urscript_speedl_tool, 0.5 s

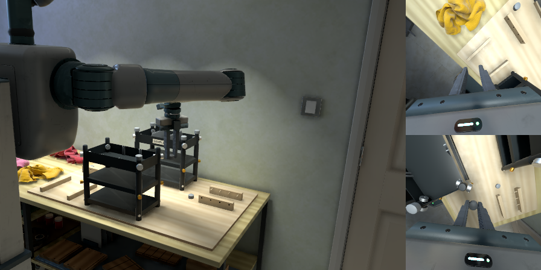R -110 470 1403, 0 100 0, 83 0 56, 25. L -691 497 1550, 0 100 0, 87 0 49, 34. Base. Camera 1511, 1 26 97, 100 -5 0

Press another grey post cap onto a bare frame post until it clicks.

speedl(in_tool([0.081, -0.054, -0.069, 0.00, 0.00, 0.00]), a=5) # right
rq_move(254) # right
speedl(in_tool([0.001, 0.000, 0.000, 0.00, 0.00, 0.00]), a=5) # left
rq_move(187) # left
set_base([0.000, 0.000, 0.000])
